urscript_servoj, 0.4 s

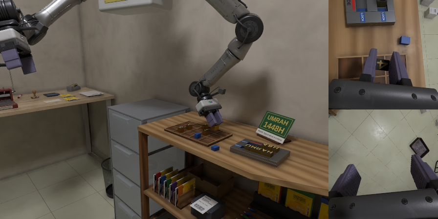R joints 46 21 -59 90 -120 82 -80, 517 -32 1203, 0 35 -94, 72 65 24, 94. L joints -30 47 -67 95 -37 -84 -19, -33 399 947, 31 62 -72, 90 -44 0, 25. Torso joints 717. Camera 889 738 1260, -81 -53 -26, -55 84 0
servoj([0.7946, 0.3636, -1.0279, 1.5727, -2.0894, 1.4357, -1.3903]) # right
rq_move(0) # right
servoj([-0.5180, 0.8286, -1.1719, 1.6503, -0.6523, -1.4592, -0.3301]) # left
rq_move(187) # left
set_torso([0.717])

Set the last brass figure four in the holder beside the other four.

servoj([-0.5390, 0.9686, -1.0927, 1.5866, -0.5339, -1.2869, -0.2050]) # left
rq_move(255) # left
